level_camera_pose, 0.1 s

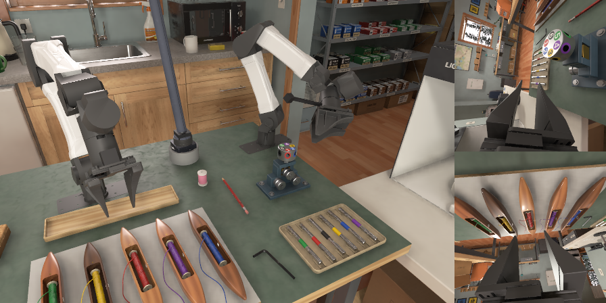R -230 424 490, 32 81 -48, 82 1 57, 51. L 242 387 739, -18 35 -92, -9 92 37, 30. Camera 546, 0 51 86, 100 1 0
R443606373532581452582501557051 L561597435482535408491592537030

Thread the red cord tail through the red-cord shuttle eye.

R441613374526586455583504556055 L560597435
